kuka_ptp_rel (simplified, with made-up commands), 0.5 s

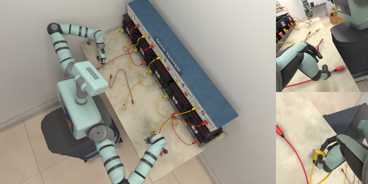R joints 123 121 -105 127 -89 94 7, 398 -369 75, 55 16 -82, -82 31 -49, 2, tips 15 28 90, 18 48 91, 6 38 53. L joints 80 115 -74 123 -55 85 97, 329 309 70, -47 -10 -88, -21 98 0, 12, tips 14 -22 90, 14 -57 91, 5 -37 63. Torso joints 110. Base. Camera 207 -456 1265, 20 32 -93, 87 -49 2

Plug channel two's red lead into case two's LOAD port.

R: PTP_REL {A1 -2.50, A2 1.50, A3 4.16, A4 1.96, A5 -8.56, A6 -1.24, A7 -27.82}
R: GRIP(0.0)
R: SET_thumb({thumb_x 1.5, thumb_y 2.8, thumb_z -1.4})
R: SET_index({index_x 0.3, index_y -2.8, index_z -1.2})
L: GRIP(12.3)
